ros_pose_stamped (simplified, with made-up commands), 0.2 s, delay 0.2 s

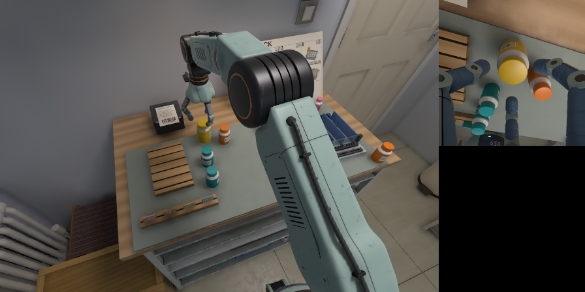R 623 54 990, -1 0 -100, -23 -97 0, 61, tips 0 -39 146, 34 19 147, -33 19 147. Base. Head -19 50. Camera 46 185 1518, 61 -21 -76, -32 -95 0
pose: {position: {x: 0.6231, y: 0.0537, z: 0.9902}, orientation: {x: 0.993, y: -0.115, z: -0.004, w: 0.000}}
gripper: {position: 0.0613}
thumb: {thumb_x: 0.0000, thumb_y: -0.0389, thumb_z: 0.1464}
index: {index_x: 0.0337, index_y: 0.0191, index_z: 0.1470}
middle: {middle_x: -0.0333, middle_y: 0.0190, middle_z: 0.1465}
base: {forward: 0.0000, left: 0.0000, turn_left: 0.000}
head: {pan: -0.330, tilt: 0.866}

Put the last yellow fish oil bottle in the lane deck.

pose: {position: {x: 0.6230, y: 0.0519, z: 0.9794}, orientation: {x: 0.994, y: -0.111, z: -0.003, w: 0.000}}
gripper: {position: 0.0611}
thumb: {thumb_x: 0.0000, thumb_y: -0.0393, thumb_z: 0.1464}
index: {index_x: 0.0338, index_y: 0.0191, index_z: 0.1470}
middle: {middle_x: -0.0335, middle_y: 0.0190, middle_z: 0.1465}
base: {forward: 0.0000, left: -0.0001, turn_left: 0.000}
